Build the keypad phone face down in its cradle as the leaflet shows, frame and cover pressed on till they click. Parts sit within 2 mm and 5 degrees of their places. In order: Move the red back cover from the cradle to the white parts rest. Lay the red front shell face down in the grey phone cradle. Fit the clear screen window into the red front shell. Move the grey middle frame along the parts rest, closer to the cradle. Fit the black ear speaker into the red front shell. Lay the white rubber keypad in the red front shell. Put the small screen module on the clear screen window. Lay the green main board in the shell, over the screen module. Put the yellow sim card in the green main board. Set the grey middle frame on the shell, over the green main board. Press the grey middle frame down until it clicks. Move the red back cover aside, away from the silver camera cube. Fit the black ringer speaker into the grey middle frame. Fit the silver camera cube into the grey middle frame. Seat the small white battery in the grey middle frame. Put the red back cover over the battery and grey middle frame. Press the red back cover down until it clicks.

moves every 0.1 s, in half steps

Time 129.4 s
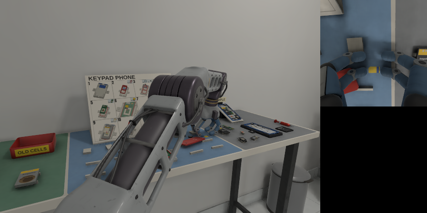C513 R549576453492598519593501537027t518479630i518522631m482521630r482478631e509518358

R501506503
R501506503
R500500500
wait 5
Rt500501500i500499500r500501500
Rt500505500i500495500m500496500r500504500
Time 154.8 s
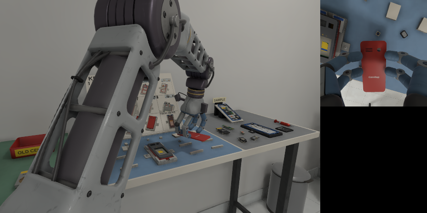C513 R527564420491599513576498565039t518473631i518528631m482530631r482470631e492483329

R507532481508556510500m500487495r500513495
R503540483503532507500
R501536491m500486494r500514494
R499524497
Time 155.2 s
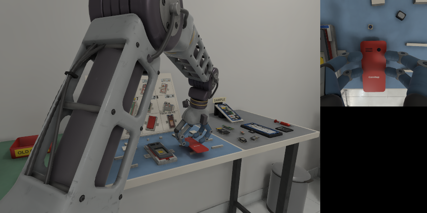C513 R528571417490598519591501541039t518473631i518528631m482530631r482470631e492481326

R500512500500500500500
Rm500485494r500515494
hold
Rm500484493r500515493
R500500500r500516493
R500504500
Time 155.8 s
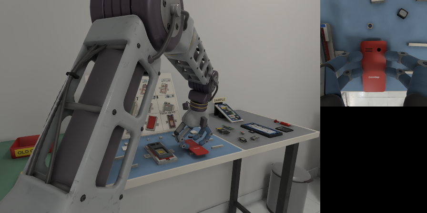C513 R528572417490598519591501541039t518473631i518528631m482530631r482470631e492481326

R500508500m500483493r500517493
R500512500
R500510500m500482492r500517492
R500510500r500518492
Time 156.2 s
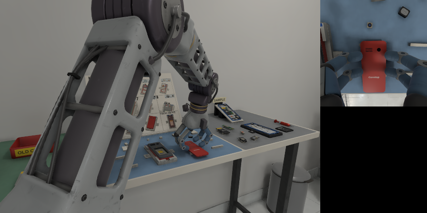C513 R528574417490598519591501541039t518473631i518528631m482530631r482470631e492482327

R500500500
Rm500481492r500519492
hold
Rr500520491
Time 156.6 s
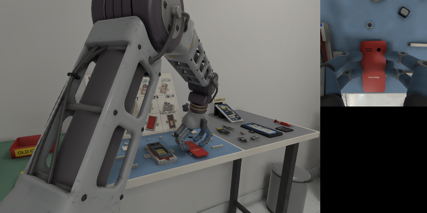C513 R528574417490598519591501541039t518473631i518528631m482530631r482470631e492482327

hold
Rm500480491
Rt500496500i500503500m500483492r500517492
Rt500493503i500506503m500486496r500515496
Rt500493504i500507504m500487499r500514498
Rm500488500r500513499
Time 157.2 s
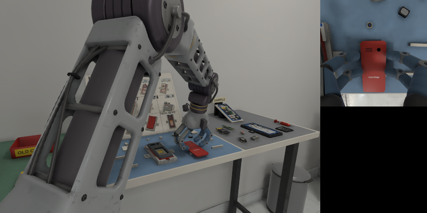C513 R528574417490598519591501541050t518467633i518533634m482530632r482470632e492482327

Rm500489500r500512499
Rm500491499r500511499
Rm500492499r500510499
Rm500493500r500508499
Rm500494500r500507499
Rm500495500r500506499
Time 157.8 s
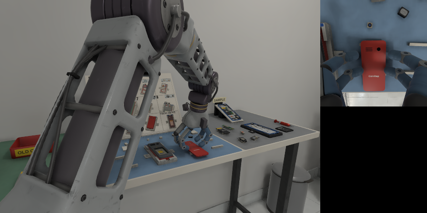C513 R528573417491598519591501541054t518465635i518535635m482529634r482470634e492481327

Rm500497500r500505499
Rm500498500r500504499
Rm500499501r500503500
Rm500500501r500501500
Rm500501501
Rm500503501r500499500
R497504501m500504501r500498500
R497502501m500505501r500497501
R500500500m500504501r500496501
Rr500496501
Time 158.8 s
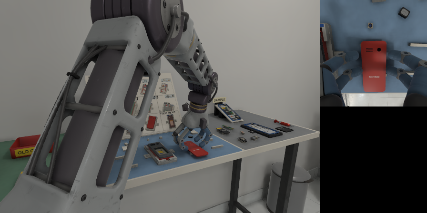C513 R528574417490598519591501541054t518465635i518535635m482534635r482468635e492481327

hold
Rm500501499r500498500
R500498500t500503497i500498497m500498497r500501497
R500492500t500507496i500494496m500495495r500505496
R499484502t500509496i500491496m500492496r500509496
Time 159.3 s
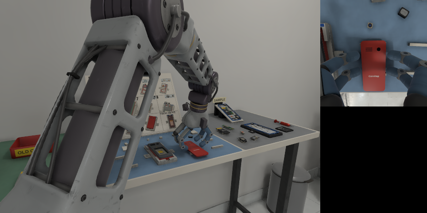C513 R528573417490598519591501541048t518468632i518533633m482533633r482467633e492481326

R500474507t500509498i500490498m500490498r500510498
R502468520506504499500i500490499m500489499r500510499
R503464552516518493500t500504500i500495500m500495500r500505500
R507466580525534490500t500504500i500495500m500495500r500505500
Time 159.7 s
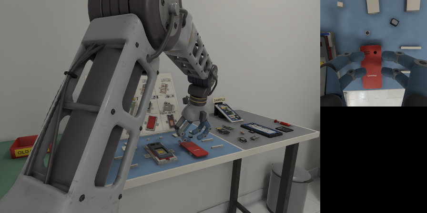C513 R529567422493597524593497536028t518477630i518522631m482522630r482478631e491481326

R510478598530548493500t500502500m500497500r500504500
R511490599531552503500t500502500i500497500m500497500
R513500586527548510500t500502500
R511506566522540514500t500500499i500496499m500497499r500503499
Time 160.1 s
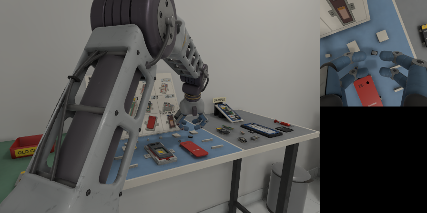C513 R531563440504591541600493506023t518480630i518519631m482519631r482482631e490484332

R506508544517526511500t500499500i500499500m500499500r500501500
R506508525512514507500t500501500i500501500m500501500r500499500
Ri500501500m500501500r500499500
R502504501502502501500i500501500
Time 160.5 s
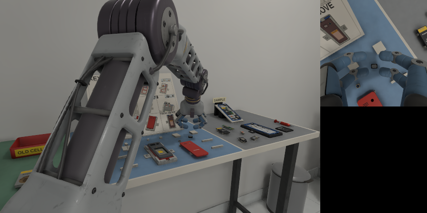C513 R533565449505587550599500489021t518481630i518518630m482518630r482482630e491486334

hold
hold
R501506503500498500500
R501514506500496500500
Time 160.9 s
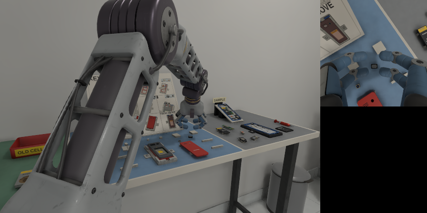C513 R532565449506586550599500488020t518482630i518518630m482518630r482482630e491486334

R501526506500496500500
R501532503
R499534502500498500500
R500528500
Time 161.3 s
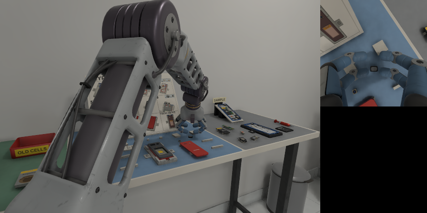C513 R533571450504586550600500491021t518482630i518518630m482518630r482482630e493488336

R500520500
R500512500
hold
hold
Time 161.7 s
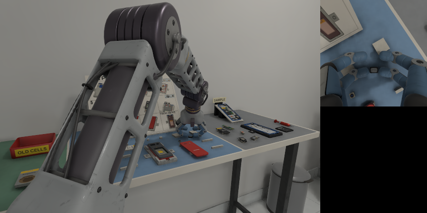C513 R533574450504586550600500491021t518482630i518518630m482518630r482482630e493489337

hold
R500500500
R500504500
R500506500
R500506500
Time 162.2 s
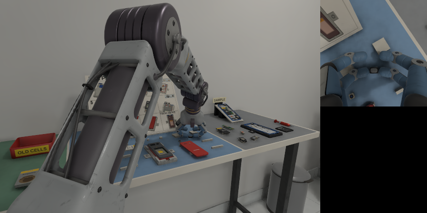C513 R533575450504586550600500491021t518482630i518518630m482518630r482482630e493489337

R500506500
R500506500
R500500500
Rm500500501
Rr500499501
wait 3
R500498500t500501500i500499500m500499500r500501500
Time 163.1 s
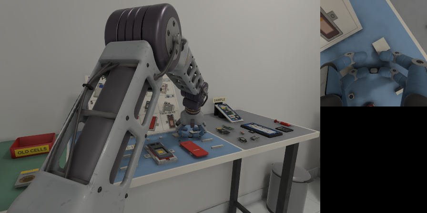C513 R533575450504586550600500491020t518482630i518518630m482518631r482482630e493489338

R500494500t500504500i500496500m500496500r500504500
Rt500505500i500495500m500495500r500505500
Ri500495500m500495500r500505500
R500500500t500503500i500496500m500496500r500504500
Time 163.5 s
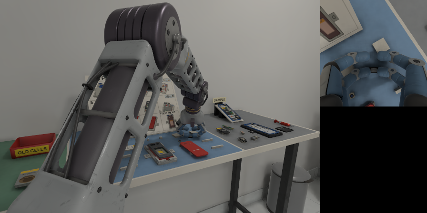C513 R533574450504586550600500491012t518486630i518514630m482514631r482486631e493489337

Rt500498501i500499500m500499500r500501500
Rt500500499i500498498m500496497r500504497
Rt500502498i500495497m500493496r500507496
Rt500504497i500494496m500491495r500509495
hold
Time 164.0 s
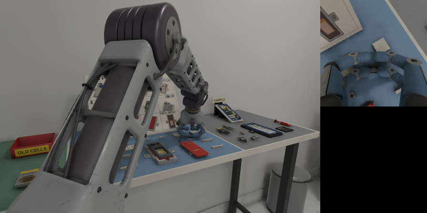C513 R533574450504586550600500491004t518488629i518508628m482514631r482486631e493489337

Ri500497499
Ri500499500
R500498500t500500501r500508496
R498490499t500499501i500501501m500492496
R497480498m500493496r500507496
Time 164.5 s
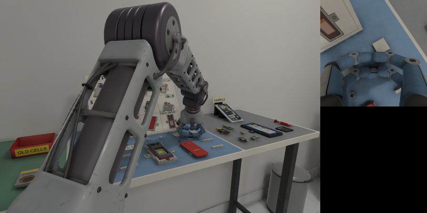C513 R533574450504586550600500491001t518489628i518506627m482514631r482486631e493488337

R488464493
R476452482501498498500t500499500i500501500
R451450465503488492500i500501500
R432460451503480488500
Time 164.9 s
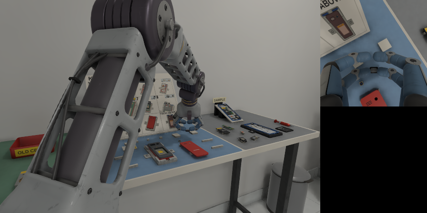C513 R527565446505586551600498495003t518488628i518507627m482514631r482486631e489483331

R419474440501474487500m500494497r500506497
R414486437500470486500
R412494436503466488500
R414500437506464494500
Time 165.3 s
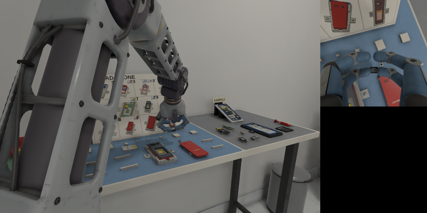C513 R509561433502584554598487515003t518488628i518508627m482514631r482486631e479474317

R421506437509464501500
R430512442511468505500
R444516453510476506500
R458520465507486507500
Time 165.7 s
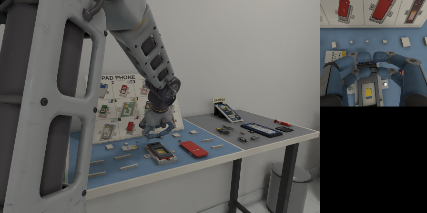C513 R494563422489580559592487536003t518488628i518508627m482514631r482486631e475469305

R475520480i500501501
R489516491502496501500
R497510498
hold
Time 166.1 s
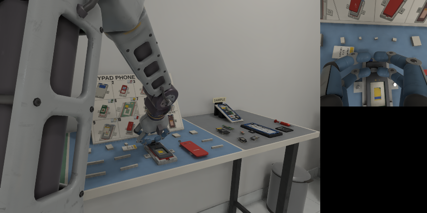C513 R490566419485578560591488539004t518488628i518508628m482514631r482486631e474469304

hold
R501504503499498502500
R500508504498498503500
R500510504498498503500
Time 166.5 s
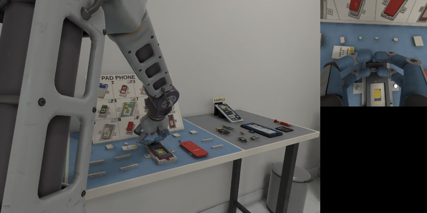C513 R490567420483579559591489540004t518488628i518508628m482514631r482486631e475469305

R499506502
R499504497
R499502494
R498502499494500501500
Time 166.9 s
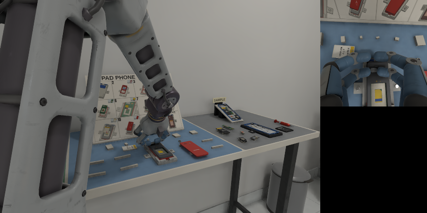C513 R490568419483579559591490540004t518488628i518508628m482514631r482486631e475469306

R501504503487500502500
R500506504483500504500
R500504504483500504500
R500504504483500504500
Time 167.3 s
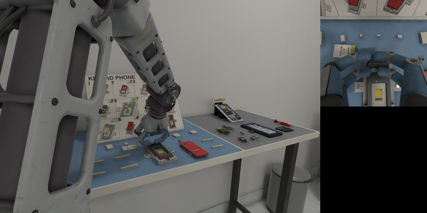C513 R490569420481584551591496541004t518488628i518508628m482514631r482486631e476471309

R501504503483500504500
R501504503489500503500
hold
hold
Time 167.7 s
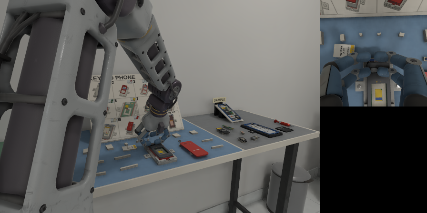C513 R490570420480587544591501541004t518488628i518508628m482514631r482486630e477472312

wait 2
Rt500498501i500502500m500496497r500503498
Rt500496502i500507502m500500499r500499500
Rt500494502i500509502m500503500r500496500
Ri500508502m500504500r500496500
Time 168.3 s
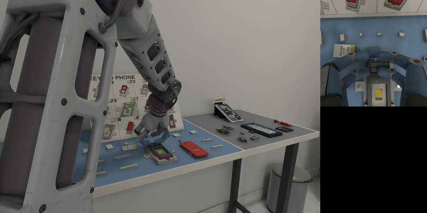C513 R490570420479587544591501541016t518483630i518515630m482516630r482484630e477472312

hold
hold
hold
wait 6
R500492500t500504500i500497500m500497500r500503500
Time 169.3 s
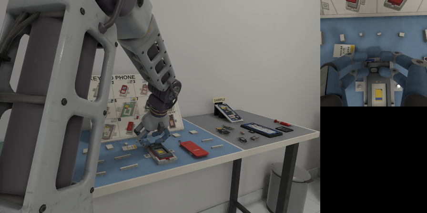C513 R490570420479587544591501541020t518482631i518518631m482518630r482482630e477472312

R502484501t500502499i500498499m500498499r500502499
R507476504t500504499i500494498m500495498r500505498
R515472510499502497500t500502500i500498500m500498500r500502500
R541470528503506492500t500501500i500499500m500499500r500501500
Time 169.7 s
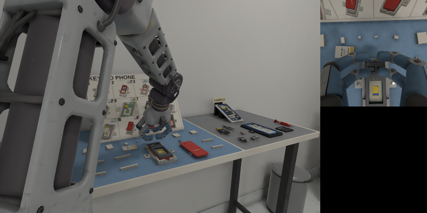C513 R492564421481588544592499540012t518486630i518514630m482515630r482486630e477472311

R569474548503512488500t500502499i500496499m500496499r500504499
R587486557502516489500t500499500i500500501m500500501r500500501
R589496558503516495500t500501499i500497499m500497499r500503499
R579508551502514504500t500499501i500502501m500501501r500498501
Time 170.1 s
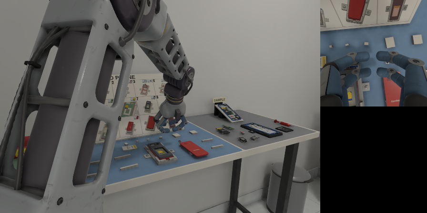C513 R510562433491588547595494530010t518486629i518512630m482513630r482488629e482475319

R563512542503510511500m500501501
R541514525503506511500
R522514514
R507508504
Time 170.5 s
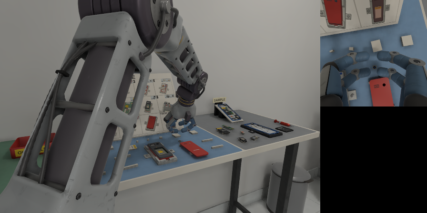C513 R518565438487587548596500527012t518486630i518514630m482514631r482486630e488480326

R502504501502500501500
hold
hold
R500510500
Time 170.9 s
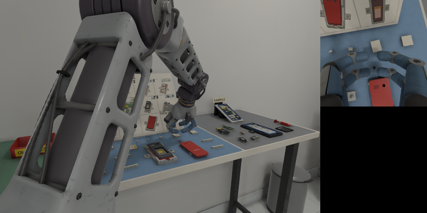C513 R518565438487586549596500527012t518486630i518514630m482514631r482486630e489480326

R502524501498502499500
R502536501
R500538500
R501530498
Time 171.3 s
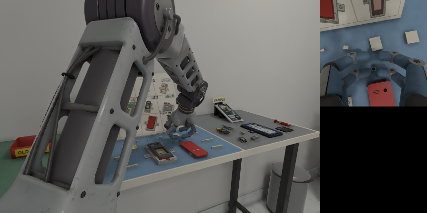C513 R518572438487587548597500526012t518486630i518514630m482514631r482486630e489482328

R498518499
R500508500
hold
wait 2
R500502500
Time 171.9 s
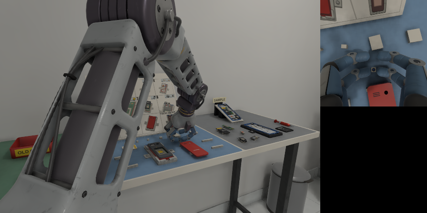C513 R518574438487587548597500526012t518486630i518514630m482514631r482486630e490482329

R498504499
R498506499
R499506502
hold
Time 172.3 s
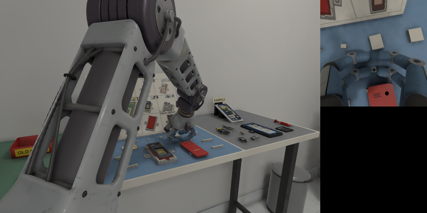C513 R518575438487587548597500526012t518486630i518514630m482514631r482486630e490482329

R500504500
R500504500
hold
R500500500
hold
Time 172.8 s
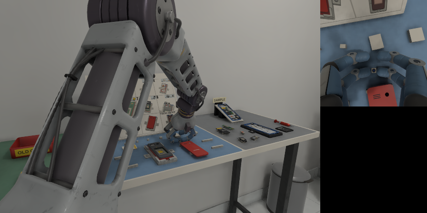C513 R518575438487587548597500526012t518485630i518514630m482514630r482485630e490482329

hold
Rm500501500
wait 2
R500498500t500503500i500497500m500497500r500503500
R500496500t500505500i500495500m500495500r500504500
R500496500r500505500
Rt500504500i500495500m500495500r500505500
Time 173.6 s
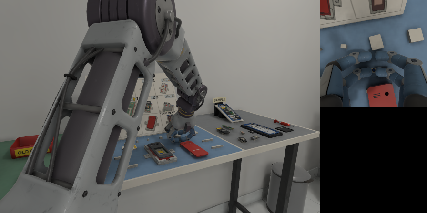C513 R518575438487587548597500526004t518490630i518510630m482510630r482489630e490482329

Rt500503500i500495500m500495500r500505500
Rt500503500i500495500m500500499r500499500
Rt500504500m500500499r500500499
Rt500500499i500499499m500497498r500503498
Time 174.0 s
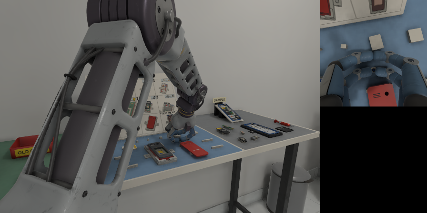C513 R518575438487587548597500526000t518493631i518506631m482510631r482489631e490482329

Rt500500499i500497498m500495498r500505498
hold
Rt500501499
hold
R500498500
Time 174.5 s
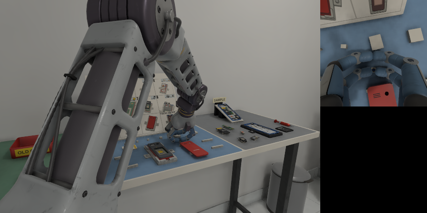C513 R518574438487587548597500526000t518492630i518505630m482510631r482489631e490482329

R500492500
R498480499
R492460495502500501500
R481446486
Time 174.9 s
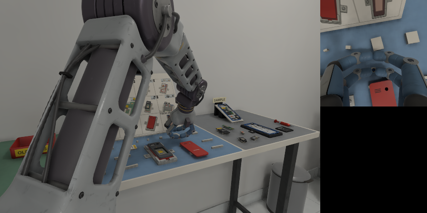C513 R517569437487586549597500526000t518492630i518505630m482510631r482489631e489481327

R458446469504494505500
R437458454506488509500
R428476446509484515500
R431498445511482524500
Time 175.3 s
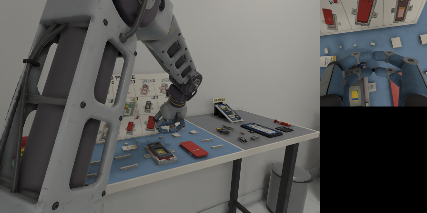C513 R504561428476582552594506534000t518492630i518505630m482510631r482489631e483474317

R445516456509484524500
R459522467506488520500
R476524482504492512500
R491520492
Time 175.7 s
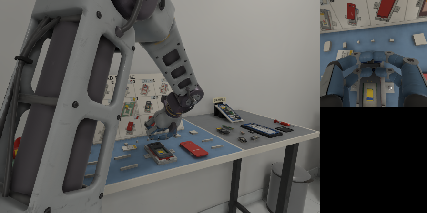C513 R496565422463576553590515542000t518492630i518505630m482510631r482489631e483473313

R498512496499500502500
hold
R500500500
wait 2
R501504498508500503500
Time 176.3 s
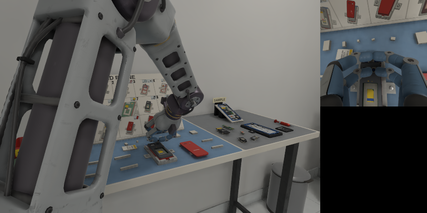C513 R495566422462576553590515542000t518492630i518505630m482510631r482489631e483473314

R501508498517500503500
R501508498514502504500
R500506500
R503504499
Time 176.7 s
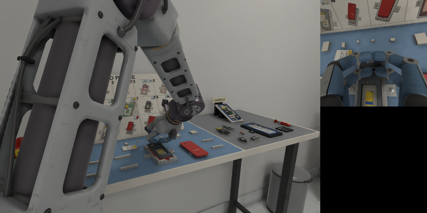C513 R496567422461570559590514542000t518492630i518505630m482510631r482489631e484473313

R504502498499500497500
R501502498494500491500
R499502502491500485500
R495502504488500481500
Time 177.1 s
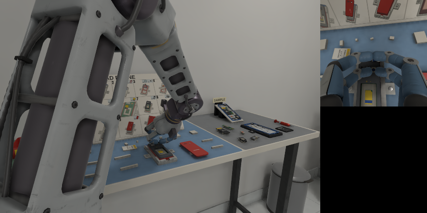C513 R496568421465575557590510542000t518492630i518505630m482510631r482489631e483473313

R495504504488500478500
R495504504488498478500
R496502502488500481500
R499500502493500489500
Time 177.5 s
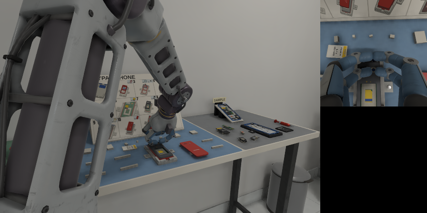C513 R495569422477584550591501541000t518492630i518505630m482510631r482489631e480472313

hold
R500500500
hold
hold
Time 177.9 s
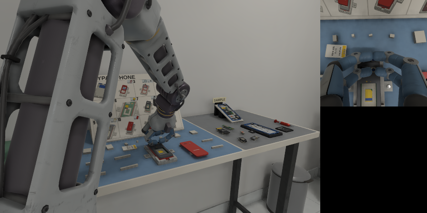C513 R495569422478585549591500541000t518492630i518505630m482510631r482489631e479472313

Rt500499500i500501499m500498498r500503498
Rt500496500i500506500m500502499r500499499
Rt500494500i500509500m500505499r500497499
Rm500505500r500496500
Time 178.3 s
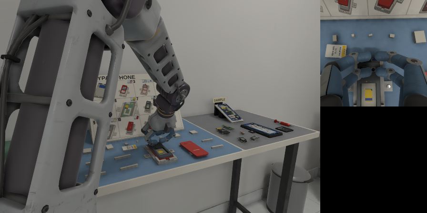C513 R495569422478585549591500541008t518487630i518512630m482512630r482488630e479472313

Rr500497500
hold
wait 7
R500494500t500496500i500503500m500503500r500497500
R500486500t500493500i500507500m500507500r500493500
